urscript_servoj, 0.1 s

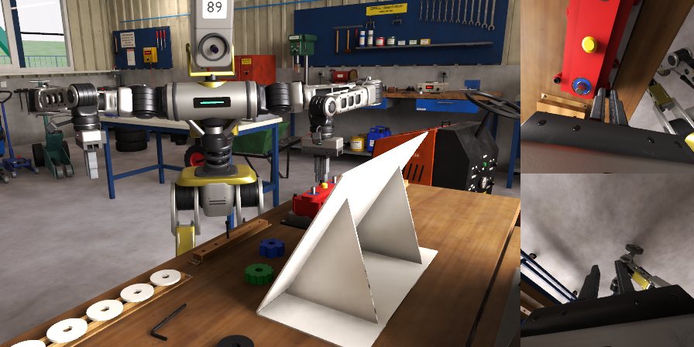R joints 110 82 -101 126 -83 95 -73, 330 -330 132, 1 0 -100, -89 -45 -1, 28. L joints 116 82 -118 132 -89 86 -168, 310 312 83, 0 0 -100, -60 -80 0, 9. Torso joints 381. Base. Camera 1502 28 412, -96 8 -25, 9 100 -2
servoj([1.9204, 1.4332, -1.7701, 2.1955, -1.4470, 1.6556, -1.2786]) # right
rq_move(191) # right
servoj([2.0200, 1.4354, -2.0561, 2.3043, -1.5576, 1.5018, -2.9263]) # left
rq_move(235) # left
set_torso([0.381])
set_base([0.000, 0.000, 0.0000])

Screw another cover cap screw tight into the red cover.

servoj([2.0174, 1.4359, -2.0572, 2.3040, -1.5600, 1.4988, -2.9281]) # left
rq_move(255) # left
